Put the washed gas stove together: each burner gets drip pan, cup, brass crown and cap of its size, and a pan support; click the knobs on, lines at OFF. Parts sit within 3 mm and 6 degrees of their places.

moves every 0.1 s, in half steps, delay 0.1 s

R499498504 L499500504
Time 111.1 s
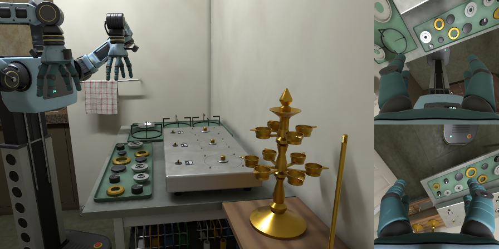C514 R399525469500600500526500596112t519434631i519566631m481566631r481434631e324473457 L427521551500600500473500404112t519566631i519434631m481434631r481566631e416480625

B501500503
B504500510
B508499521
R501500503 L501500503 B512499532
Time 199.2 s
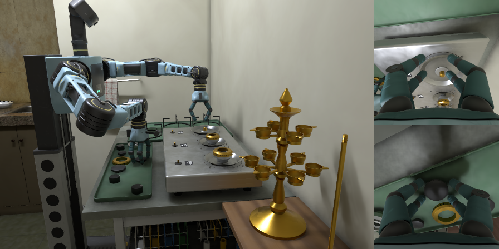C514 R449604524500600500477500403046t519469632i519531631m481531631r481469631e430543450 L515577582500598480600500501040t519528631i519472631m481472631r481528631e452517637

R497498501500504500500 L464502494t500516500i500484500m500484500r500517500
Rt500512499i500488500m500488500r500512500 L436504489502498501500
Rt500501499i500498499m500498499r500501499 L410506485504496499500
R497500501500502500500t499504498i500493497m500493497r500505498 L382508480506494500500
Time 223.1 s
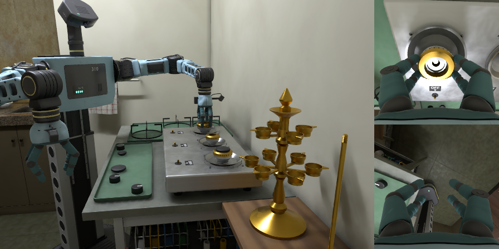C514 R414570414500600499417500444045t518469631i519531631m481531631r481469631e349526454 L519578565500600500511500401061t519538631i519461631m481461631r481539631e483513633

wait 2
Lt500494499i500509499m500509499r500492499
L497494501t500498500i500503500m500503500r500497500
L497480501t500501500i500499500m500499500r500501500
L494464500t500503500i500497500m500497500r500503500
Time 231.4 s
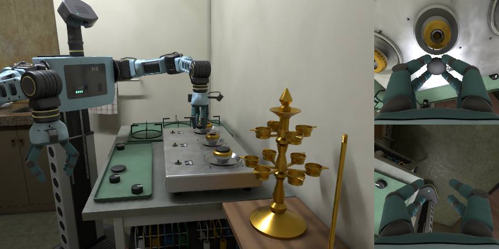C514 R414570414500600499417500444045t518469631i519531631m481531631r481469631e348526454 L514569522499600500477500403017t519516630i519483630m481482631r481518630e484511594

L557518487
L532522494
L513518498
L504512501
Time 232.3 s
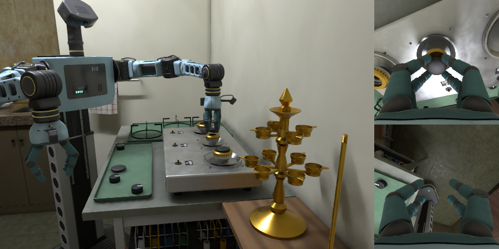C514 R414570414500600499417500444045t518469631i519531631m481531631r481469631e348526454 L524572519500600500477500403017t519516630i519483630m481482631r481518630e480514583

hold
L496498505
hold
hold
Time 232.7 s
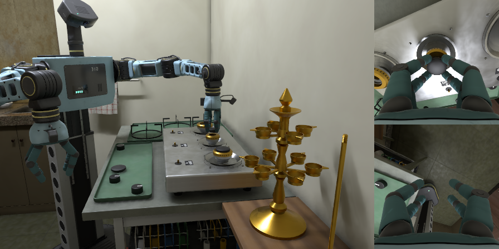C514 R414570414500600499417500444045t518469631i519531631m481531631r481469631e348526454 L524572519500600500477500403017t519516630i519483630m481483630r481518630e480514583

hold
Li500508497m500511496
L497498503
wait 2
L497504503
L499512502
L499518502
L499518504
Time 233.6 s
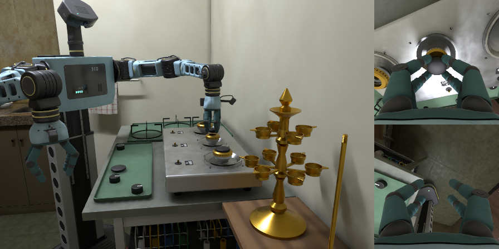C514 R414570414500600499417500444045t518469631i519531631m481531631r481469631e348526454 L524573519500600500477500403017t519516630i519483630m481482630r481518630e481515583

L499514504
L498510506
hold
L497502503
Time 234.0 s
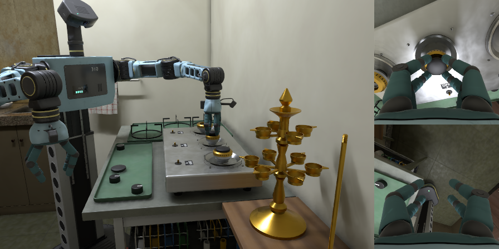C514 R414570414500600499417500444045t518469631i519531631m481531631r481469631e348526454 L524576519500600500477500403017t519516630i519483630m481482630r481518630e480516583

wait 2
L499500504t500496499i500507498m500508497r500491497
L499496504t500499499i500502499m500503499r500497499
L497482503t500501500i500499500m500499500r500501500
L493468502t500503500i500497500m500497500r500503500
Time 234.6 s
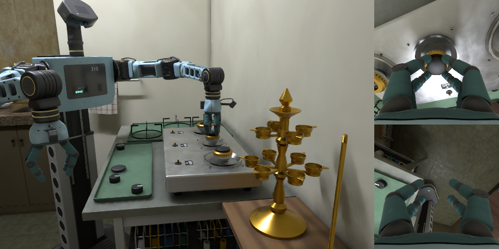C514 R414570414500600499417500444045t518469631i519531631m481531631r481469631e348526454 L524576519500600500477500403018t519517630i519483630m481482630r481518630e480516583

L473456499t500505500i500495500m500495500r500505500
L443456494t500519500i500482500m500482500r500518500
L403474487t500517501m500484501r500516501
L367496481i500488500m500489500r500511500e511480531
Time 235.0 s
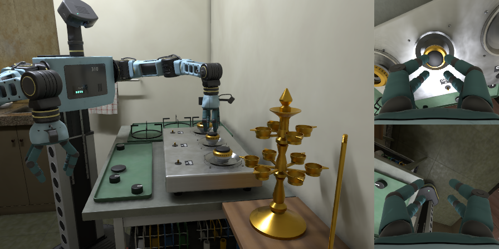C514 R414570414500600499417500444045t518469631i519531631m481531631r481469631e348526454 L521570518501600500477500403032t519525630i519476630m481475631r481525631e481513585

L346518476e506488519
L334532474501500503500i500498501e500494500
L330538473m500499500r500501500
L329540475
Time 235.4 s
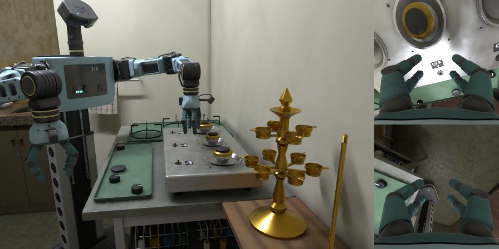C514 R414570414500600499417500444045t518469631i519531631m481531631r481469631e348526454 L500571514501600500477500403056t519536631i519464631m481464631r481536631e483510589

L329542475
L329542475
L330542473
L330544473
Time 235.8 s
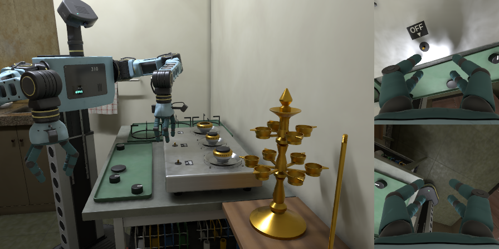C514 R414570414500600499417500444045t518469631i519531631m481531631r481469631e349526454 L474578509501600500477500403057t519537631i519464631m481464631r481536631e481511585

L330546473
L336548475
L354550477
L381550484
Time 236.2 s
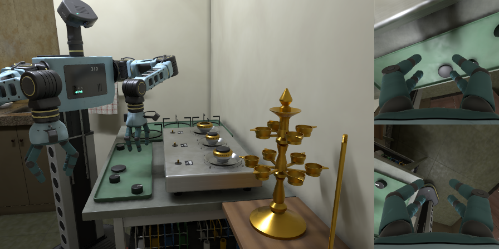C514 R414570414500600499417500444045t518469631i519531631m481531631r481469631e349526454 L448585504501600501477501403057t519537631i519464631m481464631r481536631e475514574

L415548489
L445544494
L471534499
L487524502
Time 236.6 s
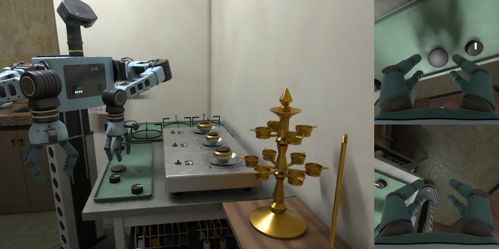C514 R414570414500600499417500444045t518469631i519531631m481531631r481469631e349526454 L432593501500600501477501403057t519537631i519464631m481464631r481536631e469518565

hold
L499506502
hold
hold
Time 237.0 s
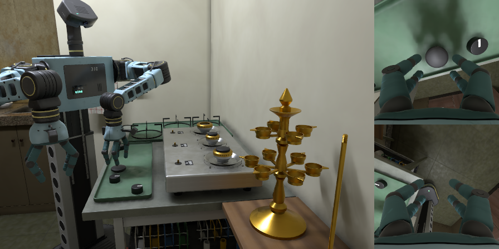C514 R414570414500600499417500444045t518469631i519531631m481531631r481469631e349526454 L430596501500600500477500403057t519537631i519464631m481464631r481536631e468519564

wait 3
L501498503
hold
hold
L503516503
L503532503
L503542503
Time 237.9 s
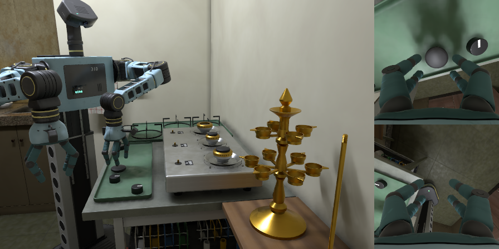C514 R414570414500600499417500444045t518469631i519531631m481531631r481469631e349526454 L431596501500600500477500403057t519537631i519464631m481464631r481536631e468520564

L501542503
L501532503
L499524504
hold
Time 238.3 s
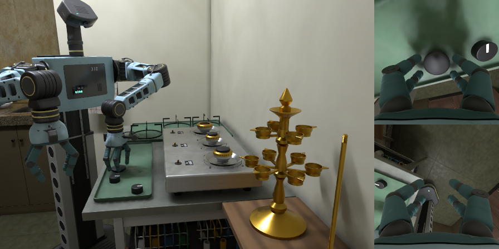C514 R414570414500600499417500444045t518469631i519531631m481531631r481469631e349526454 L431603501500600501477500403057t519537631i519464631m481464631r481536631e467523564

hold
hold
hold
L501500503498498499500t499494500i500506500m500506500r500494500
Lt499488500i500512500m500512500r500488500
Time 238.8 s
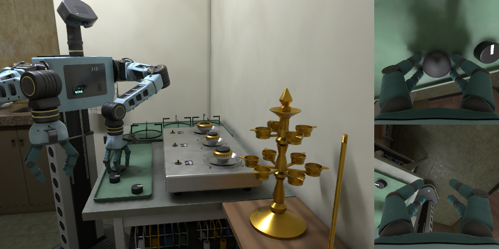C514 R414570414500600499417500444045t518469631i519531631m481531631r481469631e349526454 L431604501500600500477500403057t519537631i519464631m481464631r481536631e467524564

Lt500488500i500512500m500512500r500488500
L499498502500498500500t500499500i500502500m500502500r500498500
Lt500498499i500505498m500506499r500495499
L499496504t500494498i500511497m500511497r500489497
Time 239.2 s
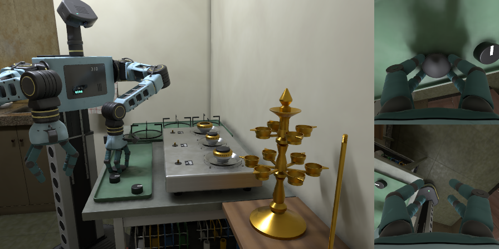C514 R414570414500600499417500444045t518469631i519531631m481531631r481469631e349526454 L431605501500600500478500402042t519529632i519470632m481470631r481530631e467524564

L499488504t500492498i500513497m500513497r500487497
L503476505
L511452512
L527432521
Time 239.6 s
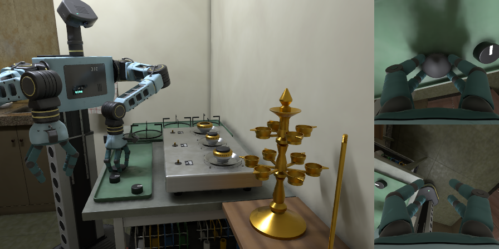C514 R414570414500600499417500444045t518469631i519531631m481531631r481469631e349526454 L431603501500600500478500402040t519528631i519471631m481471631r481529631e467523564

L559416545e547446556
L590412566
L616420587
L632434599
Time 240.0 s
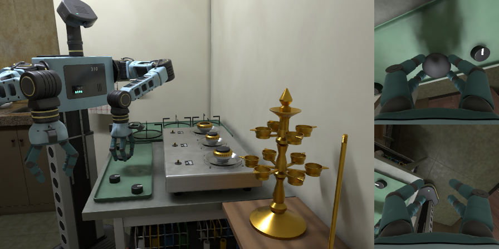C514 R414570414500600499417500444045t518469631i519531631m481531631r481469631e349526454 L438592506500600500478500402040t519528631i519472631m481471631r481529631e474516571

L638446605
L642452606
L642456606502502501500
L644458607e522488636
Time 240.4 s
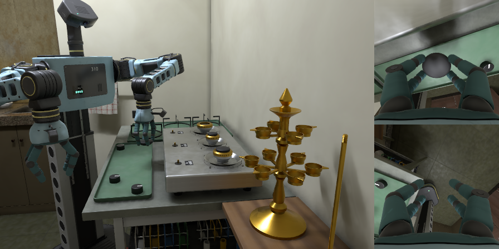C514 R414570414500600499417500444045t518469631i519531631m481531631r481469631e349526454 L459583521500600499478499402040t519528631i519471631m481471631r481529631e484511592

L643458609e510488628
L643458609
L641458608
L642458606501502498500
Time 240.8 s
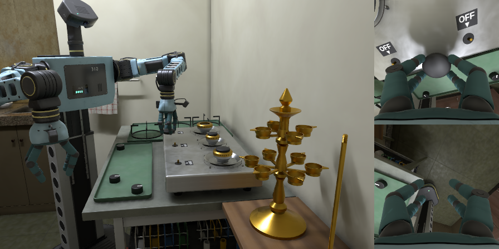C514 R414570414500600499417500444045t518469631i519531631m481531631r481469631e349526454 L481577537499600499477499403040t519528631i519472631m481471631r481529631e486509613

L644460607
L642464606
L628476597
L609488585e491500535
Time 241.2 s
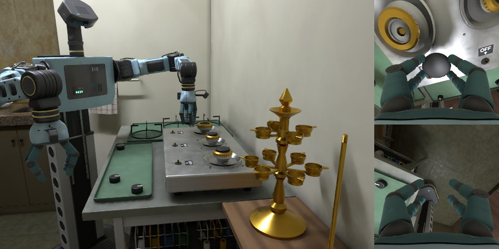C514 R414570414500600499417500444045t518469631i519531631m481531631r481469631e349526454 L503571553500600499477499403040t519528631i519471631m481471631r481529631e484510628

L580504563
L555516544
L532520525
L515516513
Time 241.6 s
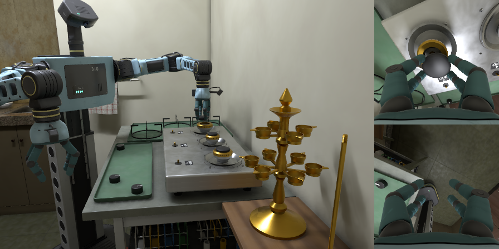C514 R414570414500600499417500444045t518469631i519531631m481531631r481469631e349526454 L518570564500600499476499403040t519528631i519471631m481471631r481529631e483511633

L504508506
L499504504
hold
hold
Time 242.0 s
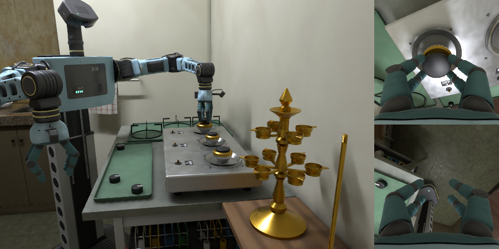C514 R414570414500600499417500444045t518469631i519531631m481531631r481469631e349526454 L520573566500600499477499403040t519528631i519472631m481471631r481529631e483511634

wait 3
L496496501
L496496499
hold
hold
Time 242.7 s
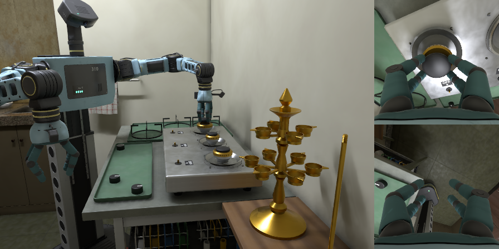C514 R414570414500600499417500444045t518469631i519531631m481531631r481469631e349526454 L520573566500600500477500403040t519528631i519472631m481471631r481529631e483511634

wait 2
L496502501
L494508498
L494512498
L496514499
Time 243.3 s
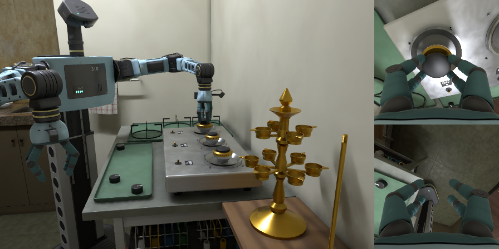C514 R414570414500600499417500444045t518469631i519531631m481531631r481469631e349526454 L519573566500600500477500403040t519528631i519472631m481471631r481529631e483511634

L497512501
hold
L497502501
hold
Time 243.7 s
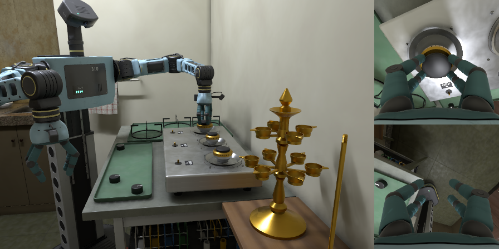C514 R414570414500600499417500444045t518469631i519531631m481531631r481469631e349526454 L519576565500600500477500403040t519528631i519471631m481471631r481529631e483512633

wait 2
Lt500495499i501508498m501509498r501491498
L498494499t500498500i500503500m500503500r500497500
L497480501t500501500i500499500m500499500r500501500
L498466506t500503500i500497500m500497500r500503500
L500454525501496498500t500505500i500495500m500495500r500505500
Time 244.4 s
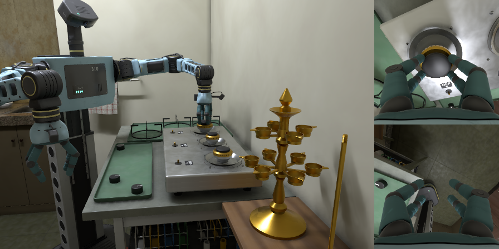C514 R414570414500600499417500444045t518469631i519531631m481531631r481469631e349526454 L519575565500600500477500403043t519529631i519470631m481469631r481530631e483512633

L503456554501488496500t500507500i500493500m500494500r500506500
L509472587501468492500i500495500
L513492614499446489500
L514508623499430485500m500499500
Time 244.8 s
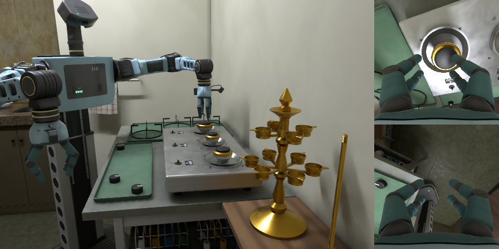C514 R414570414500600499417500444045t518469631i519531631m481531631r481469631e349526454 L520569574503600500486500401056t519536631i519464631m481464631r481536631e481511639

L513516620501424484500
L510520609504422482500
L510522602506420483500
L508522595508420484500
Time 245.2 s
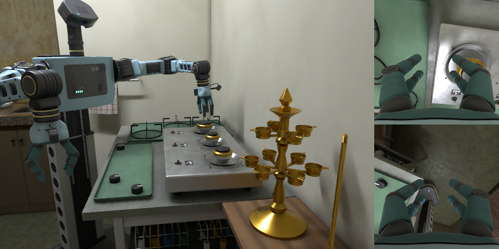C514 R414570414500600499417500444045t518469631i519531631m481531631r481469631e349526454 L522571592511599503526500403056t519537631i519464631m481464631r481536631e473516653

L509520594509420484500
L510520592511420485500
L510520590513420485500
L510520590515420486500
